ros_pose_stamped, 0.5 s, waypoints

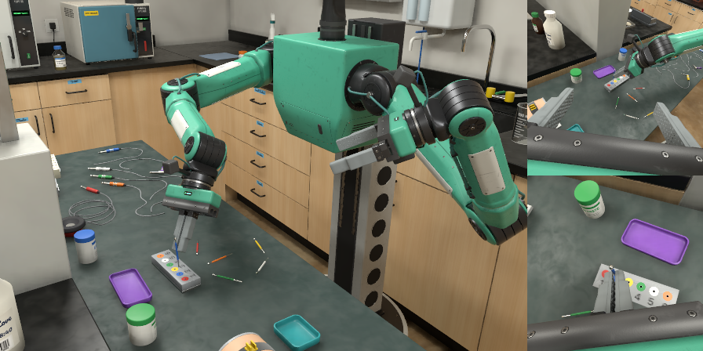R 672 273 82, 50 35 -79, 54 -84 -3, 3. L 465 515 316, 63 -64 -44, -72 -69 -1, 110. Camera 1023 1113 615, -51 -77 -39, -83 55 0
right_pose: {position: {x: 0.6715, y: 0.2730, z: 0.0818}, orientation: {x: -0.909, y: -0.261, z: -0.308, w: 0.107}}
right_gripper: {position: 0.0026}
left_pose: {position: {x: 0.4651, y: 0.5146, z: 0.3164}, orientation: {x: 0.779, y: -0.335, z: 0.489, w: 0.203}}
left_gripper: {position: 0.1100}

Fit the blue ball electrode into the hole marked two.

right_pose: {position: {x: 0.6716, y: 0.2745, z: 0.0765}, orientation: {x: -0.900, y: -0.280, z: -0.319, w: 0.099}}
right_gripper: {position: 0.0001}
left_pose: {position: {x: 0.4650, y: 0.5149, z: 0.3163}, orientation: {x: 0.779, y: -0.336, z: 0.489, w: 0.203}}
